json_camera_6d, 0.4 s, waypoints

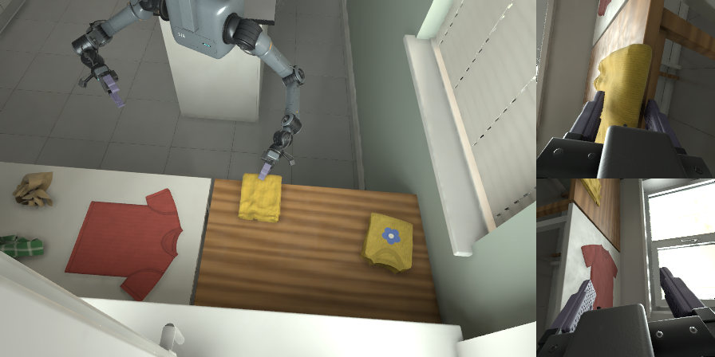R -605 -329 1400, 59 78 -22, 17 -38 -91, 93. L -28 0 1536, -46 87 -18, -2 19 98, 58. Base. Camera 2093, 5 -53 -84
{"right": {"position": [-0.605, -0.329, 1.400], "rotation": [0.793, -0.496, 0.355, 0.171, -0.378, -0.910], "gripper": 0.093}, "left": {"position": [-0.028, 0.000, 1.536], "rotation": [-0.889, -0.454, 0.065, -0.024, 0.187, 0.982], "gripper": 0.058}, "base": [0.000, 0.000, 0.000]}

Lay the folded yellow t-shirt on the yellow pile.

{"right": {"position": [-0.605, -0.329, 1.400], "rotation": [0.793, -0.496, 0.355, 0.171, -0.378, -0.910], "gripper": 0.093}, "left": {"position": [-0.028, -0.001, 1.536], "rotation": [-0.888, -0.457, 0.058, -0.029, 0.180, 0.983], "gripper": 0.048}, "base": [0.000, 0.000, 0.000]}
